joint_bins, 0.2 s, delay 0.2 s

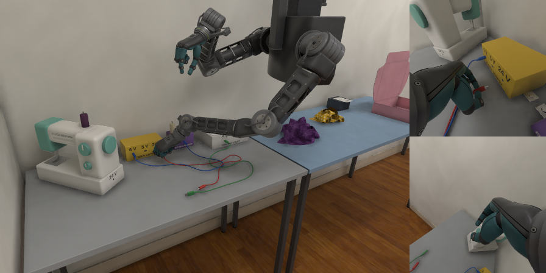R joints 67 0 -54 100 29 -91 41, 521 147 1259, 21 13 -97, 84 49 25, 10, tips 15 29 124, 15 65 126, 7 43 74, -10 40 66. L joints 32 3 -53 64 -3 -52 81, 610 -48 825, 11 -36 -93, -96 -29 0, 1, tips 18 -35 106, 19 -55 108, 7 -45 62, -10 -44 56. Torso joints 457. Base. Camera 691 1137 1443, -22 -89 -40, -97 23 1

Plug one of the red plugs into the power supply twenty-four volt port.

128 128 128 128 128 128 128 28 128 128 128 128 128 128 128 128 128 128 128 128 133 119 127 117 124 126 130 0 128 128 128 128 128 128 128 128 128 128 128 128 128 128 128 128
